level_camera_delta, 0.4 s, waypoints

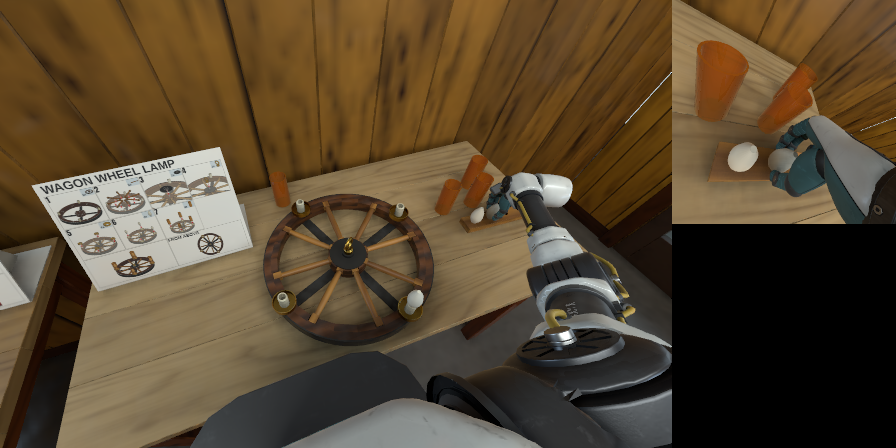R 498 653 568, 0 100 0, 13 0 99, 28, tips 15 23 125, 24 67 126, 6 65 126, -10 40 64, -21 40 58. Base. Camera 1503, 0 78 62, 100 0 0

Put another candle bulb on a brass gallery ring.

R500449500500491500485t501509498i499496498m500495498r500500495l501501497
